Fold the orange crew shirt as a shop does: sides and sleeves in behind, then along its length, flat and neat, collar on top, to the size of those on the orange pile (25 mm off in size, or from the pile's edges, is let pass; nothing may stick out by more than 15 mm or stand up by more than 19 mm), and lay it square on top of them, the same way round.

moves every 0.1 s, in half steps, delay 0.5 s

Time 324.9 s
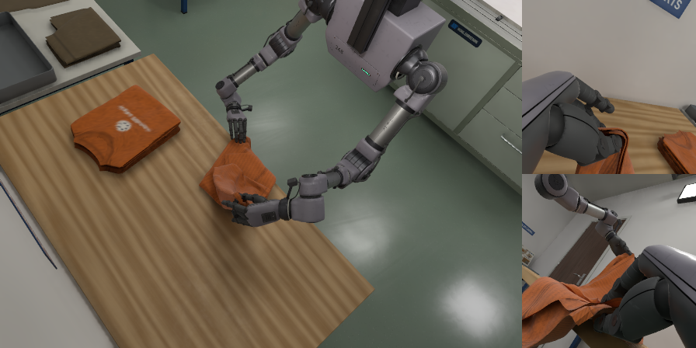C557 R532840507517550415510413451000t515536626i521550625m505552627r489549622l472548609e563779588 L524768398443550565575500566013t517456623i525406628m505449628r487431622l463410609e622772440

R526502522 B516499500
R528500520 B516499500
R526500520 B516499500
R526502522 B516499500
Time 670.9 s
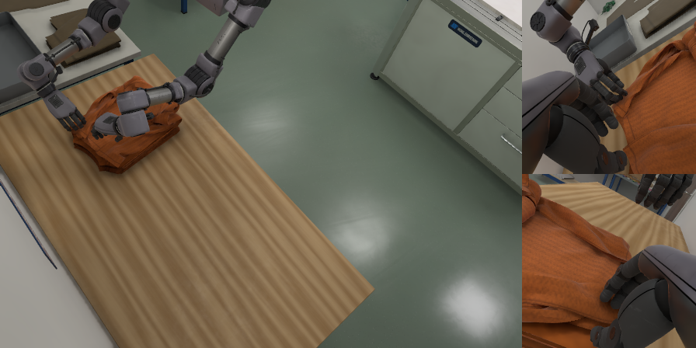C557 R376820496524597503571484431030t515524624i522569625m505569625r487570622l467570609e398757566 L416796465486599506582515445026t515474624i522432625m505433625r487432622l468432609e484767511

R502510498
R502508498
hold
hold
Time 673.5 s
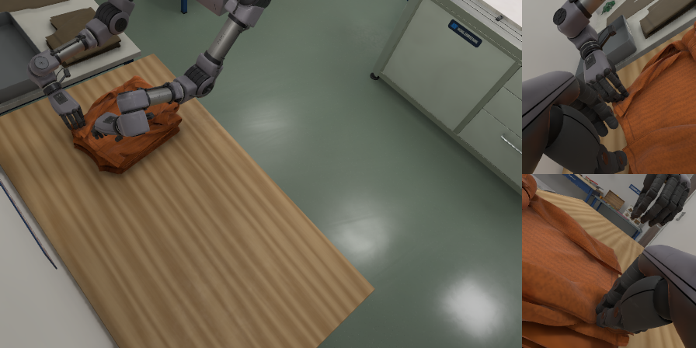C557 R378823494527594480568467435000t514541626i521549625m505549625r489548622l471552609e400763572 L416796465486599505582515445026t515474624i522432625m505433625r487432622l468432609e484767511

hold
R500494502500502502500
R500488502502502504500
R500482502502500506500
R498478500504500508500
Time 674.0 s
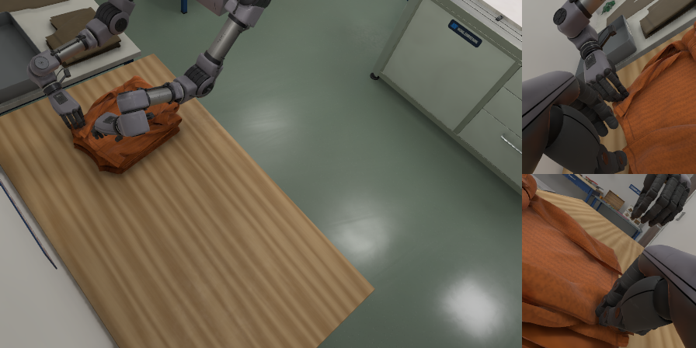C557 R378823494527594480568467435000t512545625i521549625m505550626r489547622l472548609e400763572 L416796465486599505582515445026t515474624i522432625m505433625r487432622l468432609e484767511

R498478502504500508500
R498478502504500508500
R498480502504500506500
R500484500502502504500
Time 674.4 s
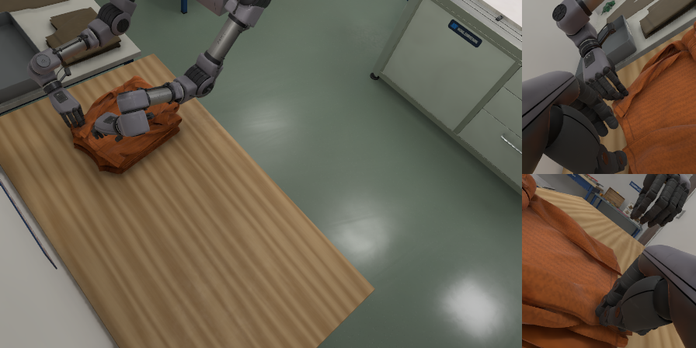C557 R378820495524595481568469434000t512545625i521549625m505550626r489547622l472548609e402765573 L416797465486599506582515445026t515474624i522432625m505433625r487432622l468432609e484767511

R500492500t503499500i500502500m500500499r500504500l499504500
Rt502498499i500503500m500501499
Rt501498499i500502500
Rt501500499r500501500
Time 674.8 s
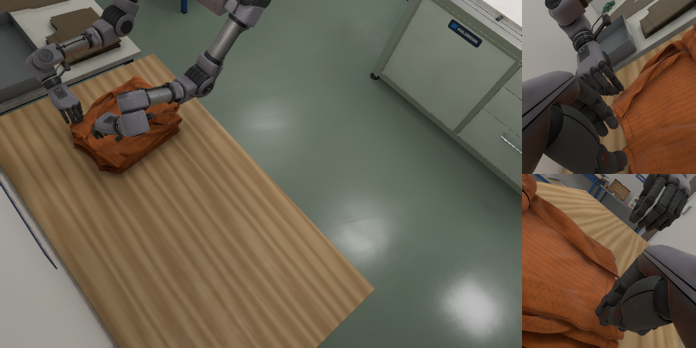C557 R377816495519597483570475433000t512545625i521549625m505550626r489547622l472548609e404766574 L416796465486599506582515445026t515474624i522432625m505433625r487432622l468432609e484767511

Rt501505498i500498499m500499499
Rm500499500
R494502502490504494500t500499500i500502501m500504501r500505500l499504501
R486502504478508488500t500489500i501512501m500513501r499511500l498508501
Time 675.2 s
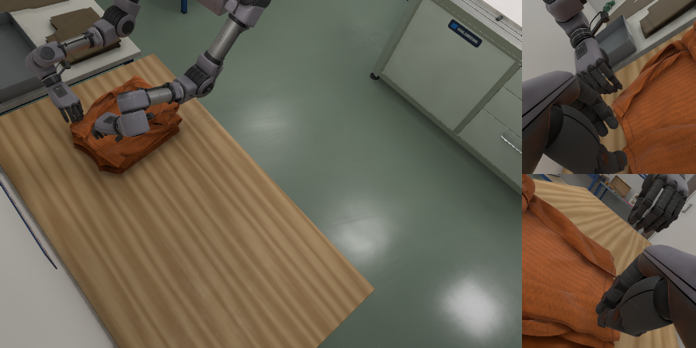C557 R377815495518597484570476432000t513542624i521552625m505551626r489551622l471552609e405767574 L416796465486599505582515445026t515474624i522432625m505433625r487432622l468432609e484767511

R482502506474510484500t500482500i502517500m500516500r499514500l496517500
R484502504474512484500t501483500i501515499m500513499r499510499
R486504502474512484500t501490500m500508499r499509500l498509499
R486504504474512484500i500502500m500503500l499503500
R484502504474512484500
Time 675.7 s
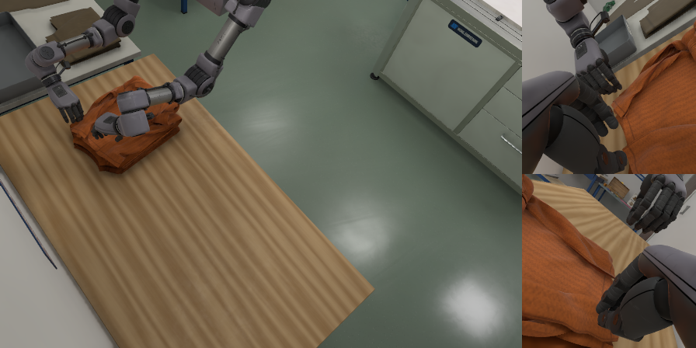C557 R377815495520595478568470432000t514542624i521553626m505553626r489553622l470554610e403768578 L416796465486599505582515445026t515474624i522432625m505433625r487432622l468432609e484767511

R486504504476510486500
R490508502484506490500
R498512500
R502516498
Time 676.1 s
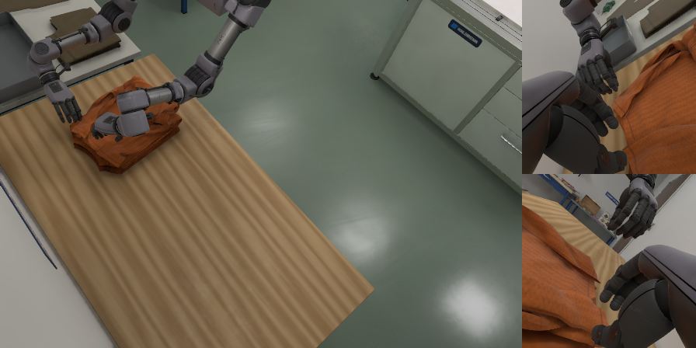C557 R374815495528586458557450435030t515524624i522570625m505569625r487567621l467569609e399769585 L416796465486599505582515445026t515474624i522432625m505433625r487432622l468432609e484767511

R504520496
R504518498
R502514498
R506508496
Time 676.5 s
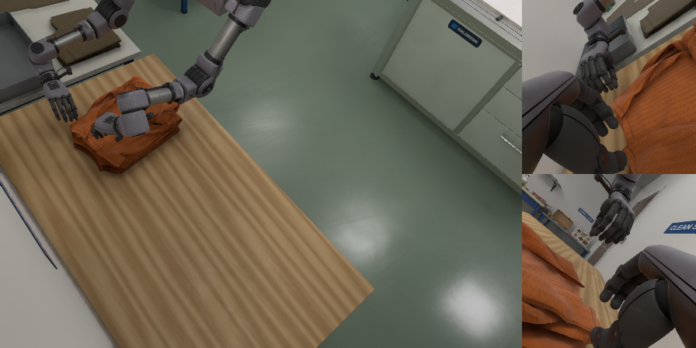C557 R371816495532577445549436440030t515524624i522569626m505569625r487569622l467570610e395769587 L416797465486599506582515445026t515474624i522432625m505433625r487432622l468432609e484767511

R510502490
R516502488
R518500488
R516500490
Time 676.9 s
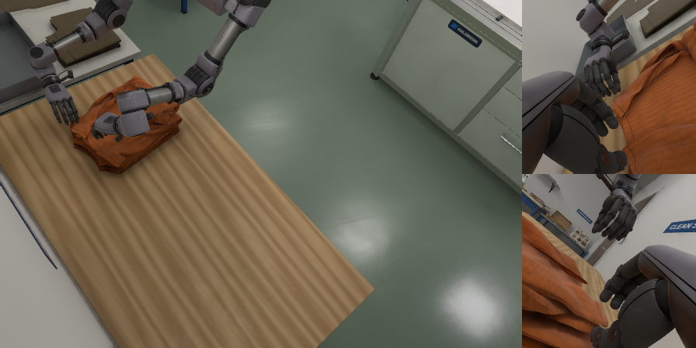C557 R372820495533577445548436440030t515524624i522569626m505569625r487569622l467570610e395767585 L416796465486599505582515445026t515474624i522432625m505433625r487432622l468432609e484767511

R512500490
hold
hold
hold
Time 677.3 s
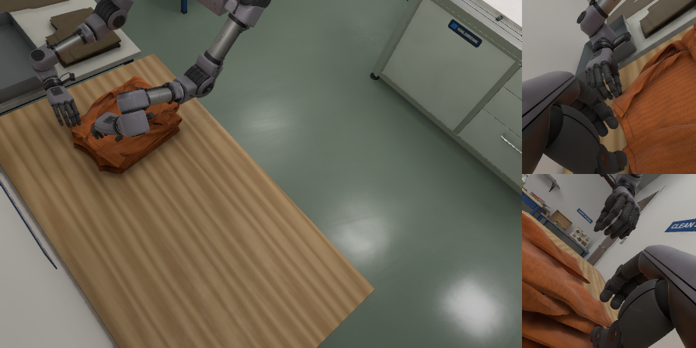C557 R374820493533577445548436440030t515524624i522569626m505569625r487569622l467570610e397768584 L416796465486599505582515445026t515474624i522432625m505433625r487432622l468432609e484767511

hold
hold
R504500496
R506500494
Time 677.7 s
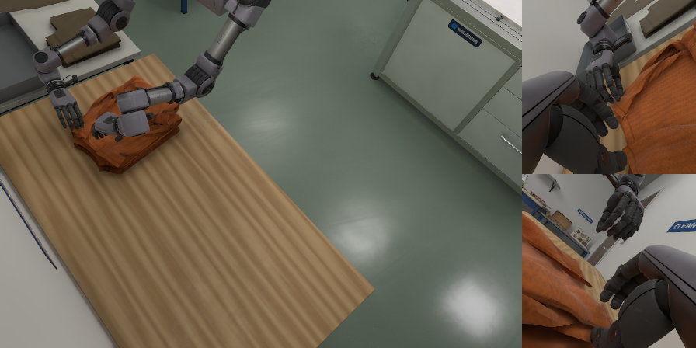C557 R376820491532577445549436440030t515524624i522569626m505569625r487569622l467570610e398768583 L416796465486599505582515445026t515474624i522432625m505433625r487432622l468432609e484767511

R508500494
R506500496
R506500496
R506498494
R506496496
R506496496
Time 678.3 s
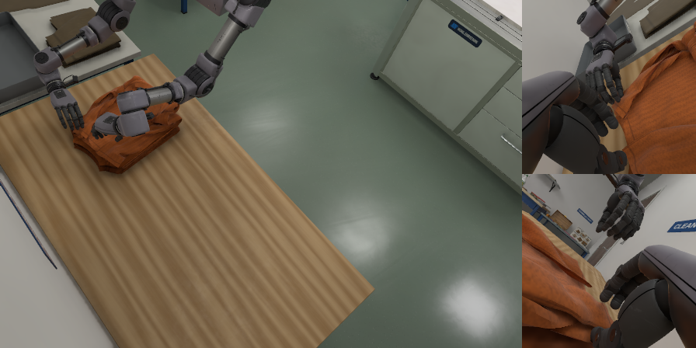C557 R377820490532577445549436440030t515524624i522569626m505569625r487569622l467570610e399768583 L416796465486599505582515445026t515474624i522432625m505433625r487432622l468432609e484767511

hold
hold
hold
hold
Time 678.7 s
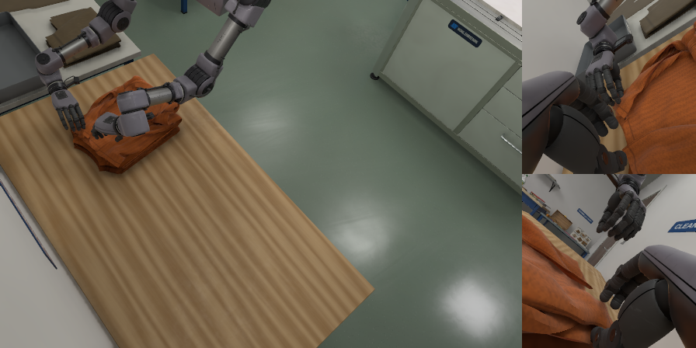C557 R379820489532577445548436440030t515524624i522569626m505569625r487569622l467570610e400769583 L416796465486599505582515445026t515474624i522432625m505433625r487432622l468432609e484767511

R498502502t500501501i500497500m500498500r500498500l500498500
R496504504t500504501i499494500m500495500r500495500l501495500
R496504504t500505500m500495500l501495500
R496504504t500506500i499494500m500494500r500495500l501495500
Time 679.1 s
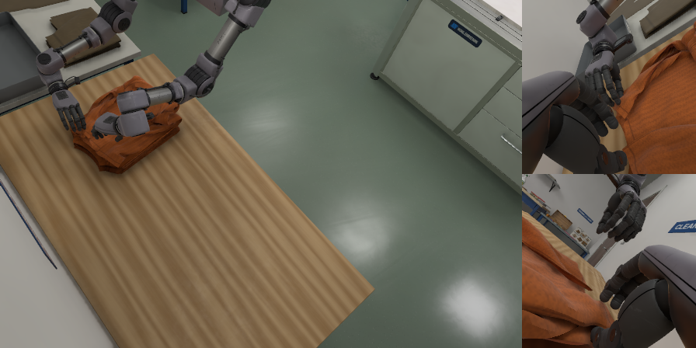C557 R379820489532577445549436440030t515524624i522569626m505569625r487569622l467570610e400769583 L416796465486599505582515445026t515474624i522432625m505433625r487432622l468432609e484767511

R496504504t500506500i499494500m500494500r500495500l501494500
R496504504i499494500m500494500r500495500l501494500
R498502504t500505500i499493500m500494500r500495500l501494500
R498504504t500506500i499493500m500494500r500495500l501494500
R496504504t500506500i499493500m500494500r500495500l501494500
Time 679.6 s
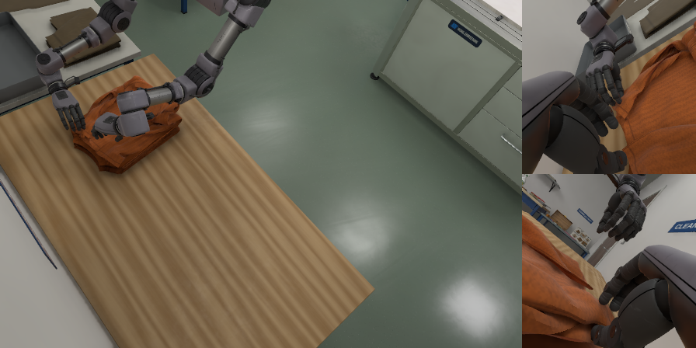C557 R379820489533577445548436440022t515527625i522564626m505565626r488565622l468565610e399769583 L416796465486599505582515445026t515474624i522432625m505433625r487432622l468432609e484767511

R496502504t500506500i499492499m500494500r500495500l501494500
R498502502t500507499i499493498m500494499r500495500l501493499
Rt500508499m500493499r500495500
Rt501510497i500495498m500497498r501494500
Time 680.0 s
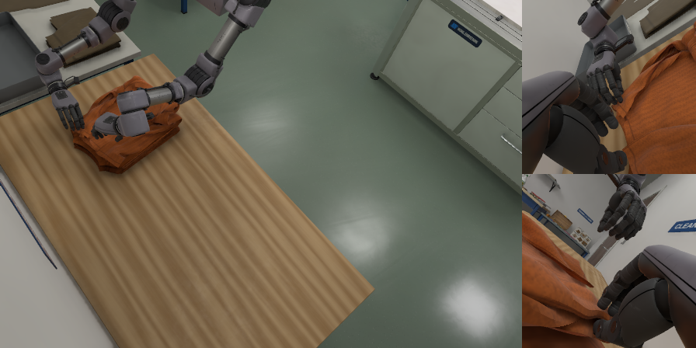C557 R378821490532577445549436440010t515532625i521557626m505558626r488560622l469559610e399769583 L416796465486599505582515445026t515474624i522432625m505433625r487432622l468432609e484767511

Rt503521493i499489496m500495497
Rt504531487i499483493m500492495
Rt505534485i499482492
Rr500499500
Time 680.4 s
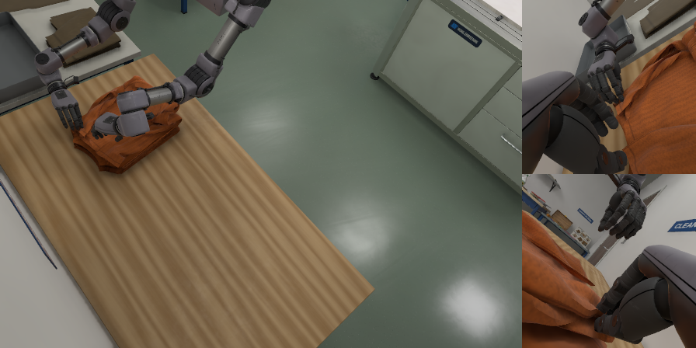C557 R377822491532577445549436440000t514536626i521551626m505551626r489553622l471550609e398768583 L416796465486599505582515445026t515474624i522432625m505433625r487432622l468432609e484767511

hold
hold
Rm500491495
hold
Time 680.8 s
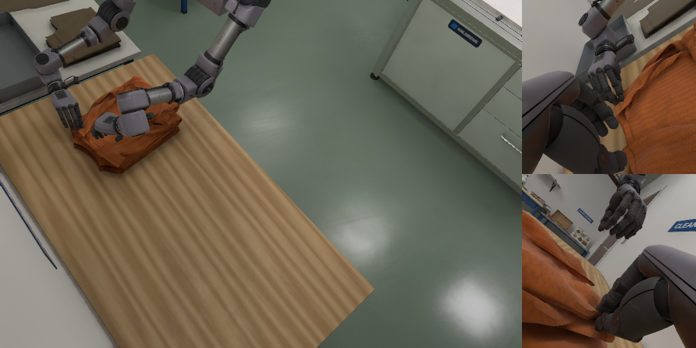C557 R377822491532577445549436440000t514538625i521551626m505551626r489547622l472549609e398768583 L416796465486599505582515445026t515474624i522432625m505433625r487432622l468432609e484767511

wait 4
R498494502502500502500
R496486504504500504500
R496482506506498506500
R496480506508496506500
R496478504508498508500
R494478504508498508500
R496482506508498506500
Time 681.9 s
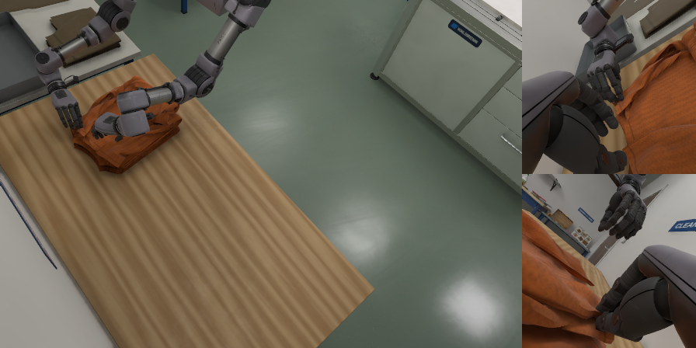C557 R377820491531578446550438439000t514538625i521551626m505551626r489547622l472549609e399769584 L416796465486599505582515445026t515474624i522432625m505433625r487432622l468432609e484767511

R496486504506498504500
R498492502504498502500
hold
hold
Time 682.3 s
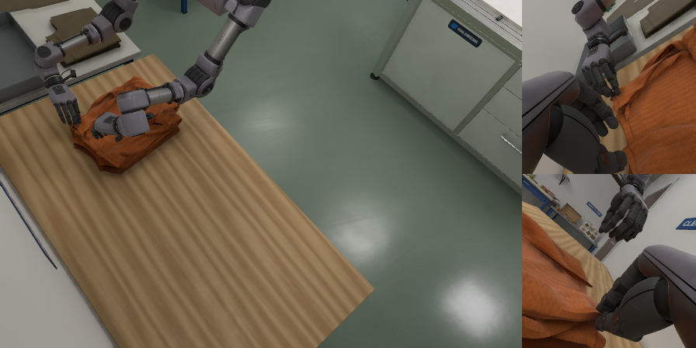C557 R376816493528582450554444437000t514538625i521551626m505551626r489547622l472549609e401770585 L416796465486599506582515445026t515474624i522432625m505433625r487432622l468432609e484767511

hold
hold
hold
hold
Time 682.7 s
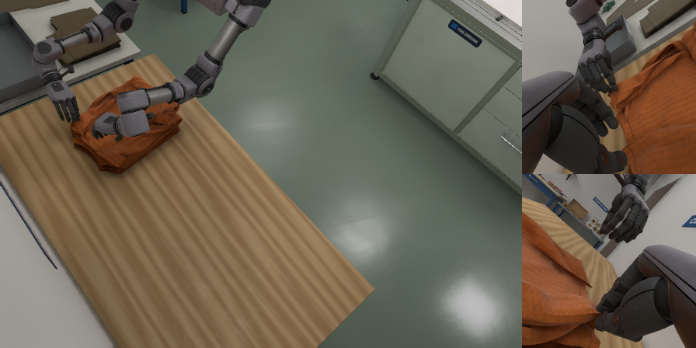C557 R375814493527585454556448436000t514538625i521551626m505551626r489547622l472549609e401771585 L416796465486599505582515445026t515474624i522432625m505433625r487432622l468432609e484767511

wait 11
R500500502
R496492506500500504500
R494482510502500508500
R492478512504500510500
R492478512504500510500
R492480512504500510500
R492480510502500510500
R494482510502498508500
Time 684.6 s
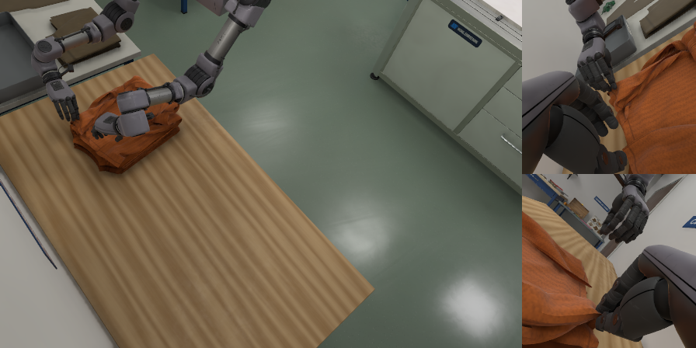C557 R374812495524586455557450435000t514538625i521551626m505551626r489547622l472549609e402772587 L416796465486599506582515445026t515474624i522432625m505433625r487432622l468432609e484767511

R494486512500498506500
R494486514500500506500
R494484516500500508500
R494482516500500508500
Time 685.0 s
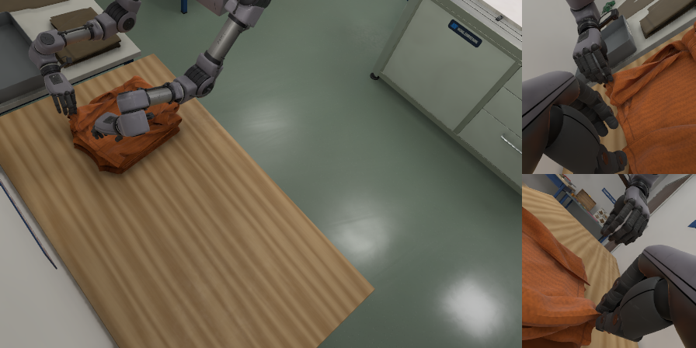C557 R372808497517589457561456434000t514538625i521551626m505551626r489547622l472549609e403773589 L416796465486599506582515445026t515474624i522432625m505433625r487432622l468432609e484767511

R492482516500500508500
R492486516500500508500
R494490512
R498492506498500502500
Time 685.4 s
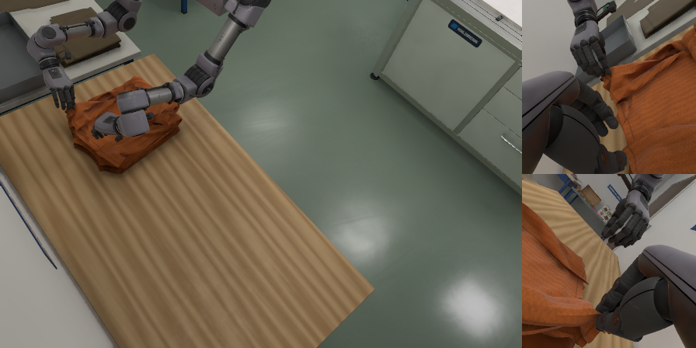C557 R371804500513590457564460434000t514538625i521551626m505551626r489547622l472549609e403774592 L416796465486599506582515445026t515474624i522432625m505433625r487432622l468432609e484767511

hold
hold
hold
hold
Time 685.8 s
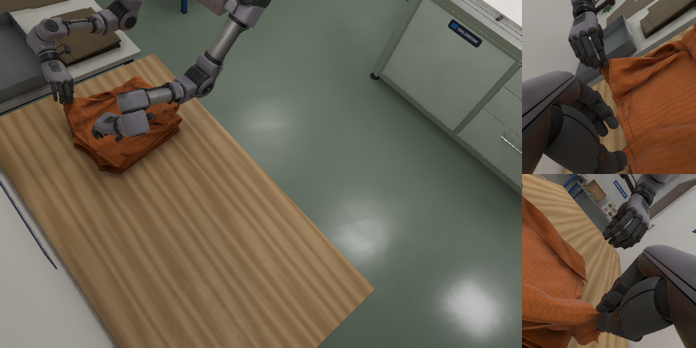C557 R369801504508590457566463434000t514538625i521551626m505551626r489547622l472549609e403775595 L416797465486599506582515445026t515474624i522432625m505433625r487432622l468432609e484767511

hold
R500500492504500504500
R500498486508498508500
R502496482510498510500
R502496484510498510500
R502496484508498508500
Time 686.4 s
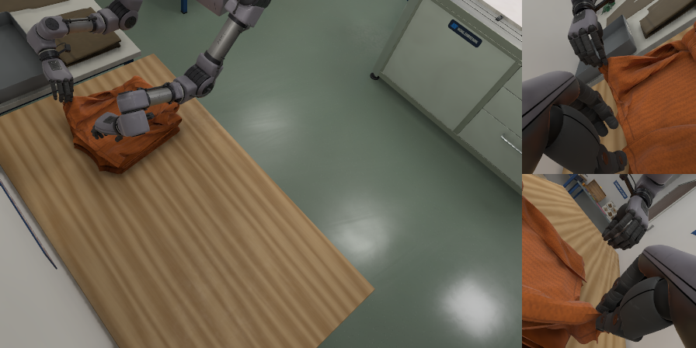C557 R369801504507590456566463434000t514538625i521551626m505551626r489547622l472549609e403775595 L416796465486599505582515445026t515474624i522432625m505433625r487432622l468432609e484767511

R502496484508498508500
R508498484508500508500
R514500482506500506500
R518502480506498506500
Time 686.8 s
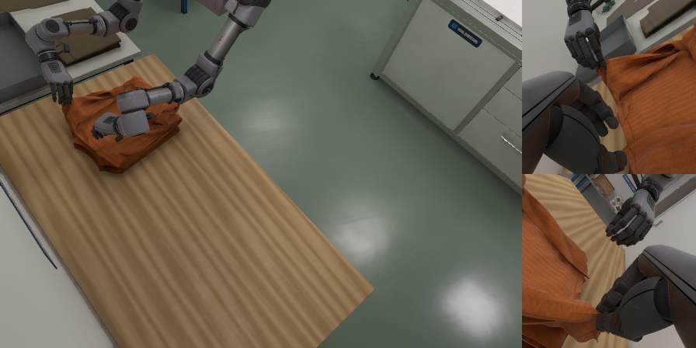C557 R369800501503592462568470433000t514538625i521551626m505551626r489547622l472549609e405774590 L416796465486599505582515445026t515474624i522432625m505433625r487432622l468432609e484767511

R520504478506498508500
R522504476508498510500
R522504476508498508500
R520502478506500508500
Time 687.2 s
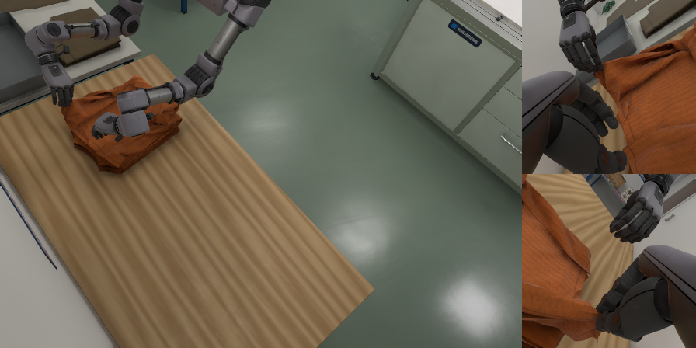C557 R371800497498595467570479432000t514538625i521551626m505551626r489547622l472549609e408772582 L416796465486599505582515445026t515474624i522432625m505433625r487432622l468432609e484767511

R516502484506500506500
R510502492
R502500496
hold
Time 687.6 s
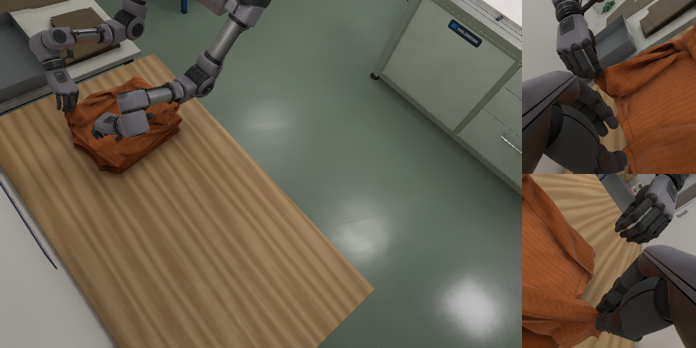C557 R374801493493596472572486433000t514538625i521551626m505551626r489547622l472549609e413771577 L416797465486599505582515445026t515474624i522432625m505433625r487432622l468432609e484767511

hold
hold
R488498512498500496500
R476496524496500490500
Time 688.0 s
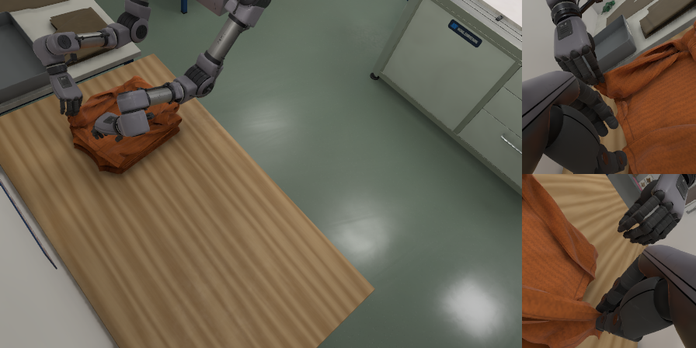C557 R377801490490596475573490432000t514538625i521551626m505551626r489547622l472549609e417770572 L416796465486599505582515445026t515474624i522432625m505433625r487432622l468432609e484767511

R470498532494502488500
R470498530494502488500
R472498530494500488500
R472498528496500488500
R478506522496500488500
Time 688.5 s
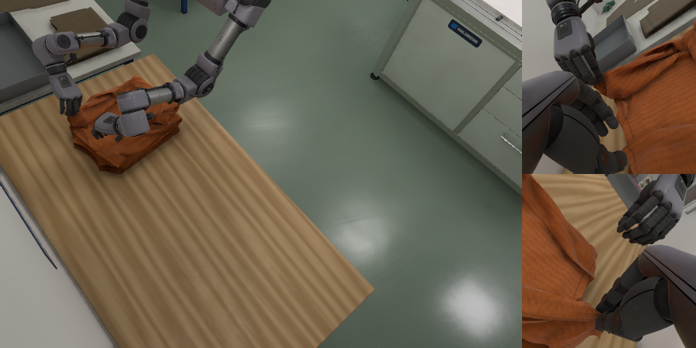C557 R376801492492596474573488432000t514538625i521551626m505551626r489547622l472549609e414770575 L416796465486599505582515445026t515474624i522432625m505433625r487432622l468432609e484767511

R482512518494500490500
R482516518492502488500
R482516520492502488500
R482516518494500488500
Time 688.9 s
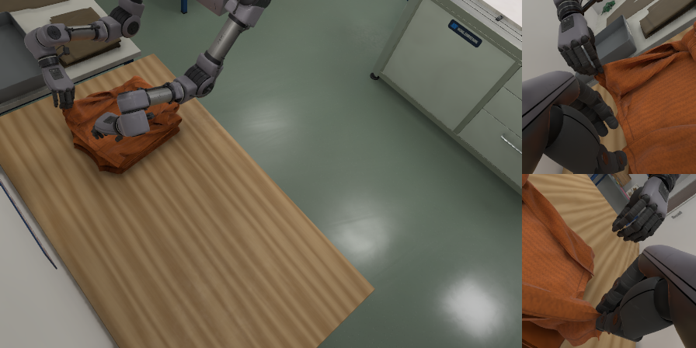C557 R369800498500595470571479433000t514538625i521551626m505551626r489547622l472549609e405771583 L416796465486599505582515445026t515474624i522432625m505433625r487432622l468432609e484767511

R486514514494500490500
R490508508
R498504504
hold
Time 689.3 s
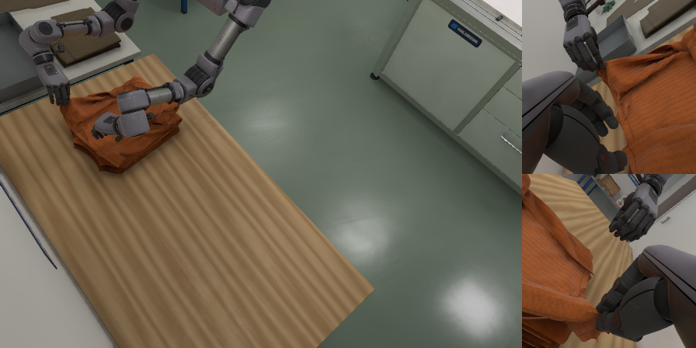C557 R366803502508593465568469433000t514538625i521551626m505551626r489547622l472549609e399771589 L416796465486599505582515445026t515474624i522432625m505433625r487432622l468432609e484767511

hold
hold
R496498504498502498500
R492498508496504496500
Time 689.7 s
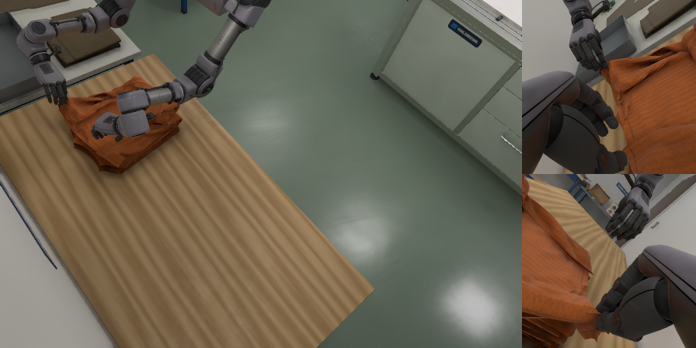C557 R363805505514592462566463434000t514538625i521551626m505551626r489547622l472549609e397771592 L416797465486599506582515445026t515474624i522432625m505433625r487432622l468432609e484767511

R488498512494506496500
R488496512492506496500
R488496512492506496500
R486496512492506496500
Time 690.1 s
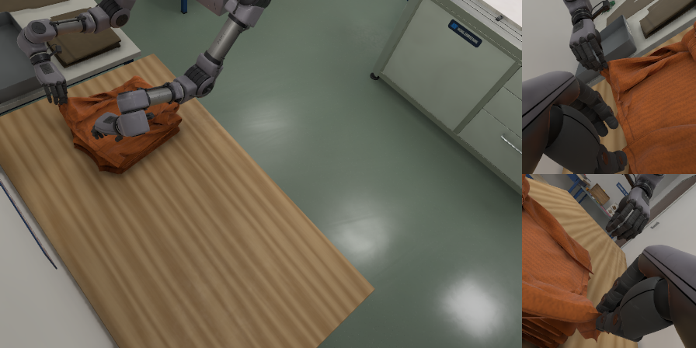C557 R363805505514591462565463434000t514538625i521551626m505551626r489547622l472549609e396771592 L416796465486599505582515445026t515474624i522432625m505433625r487432622l468432609e484767511

R488498512494506498500
R492498510494506498500
hold
R498500502
